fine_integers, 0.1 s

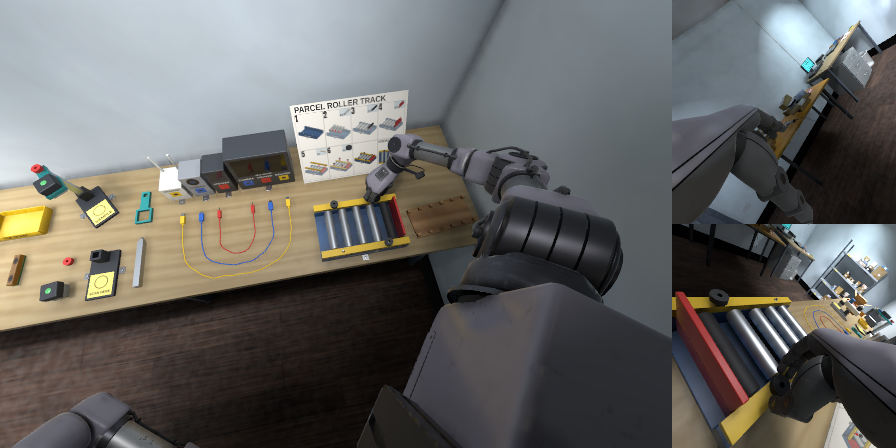R 282 -518 78, 1 0 -100, 43 90 0, 33, tips 15 23 124, 23 71 125, 5 71 125, -11 40 66, -27 38 59. L 436 495 297, -26 37 -89, 11 -91 -41, 96, tips 15 12 123, 26 -105 124, 5 -106 125, -16 -106 122, -40 -102 103. Base. Head -60 68. Camera 188 -49 924, 19 -32 -93, -87 -50 0
28187,-51757,7818,6932,30546,-27,3278,1491,2297,12423,2260,7062,12536,500,7088,12550,-1129,3986,6596,-2709,3784,5932,43577,49492,29652,-27051,-2201,3278,9600,1502,1201,12308,2592,-10542,12444,500,-10619,12530,-1612,-10640,12166,-3973,-10203,10318,0,0,0,-10467,11863

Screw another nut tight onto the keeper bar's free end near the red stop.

28082,-51799,7818,19,31444,13,3279,1470,2253,12424,2307,7103,12516,500,7121,12489,-1137,3986,6607,-2741,3791,5868,43575,49530,29664,-27056,-2205,3279,9600,1500,1194,12310,2592,-10539,12445,500,-10616,12531,-1612,-10639,12166,-3972,-10202,10319,-6,2,-1,-10464,11863
